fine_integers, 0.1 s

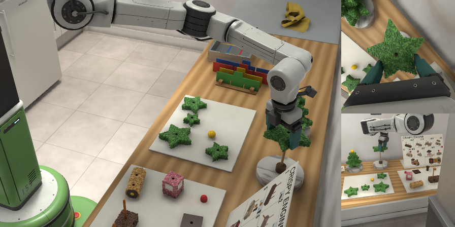R 939 100 183, 10 14 -99, 81 -59 0, 83. Base. Camera 972 -904 971, -29 75 -60, 93 36 0
93885,9980,18340,-27213,-13888,-2371,8275,0,0,0

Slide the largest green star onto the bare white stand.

93906,9988,17348,-27206,-13889,-2385,7930,25,-21,1
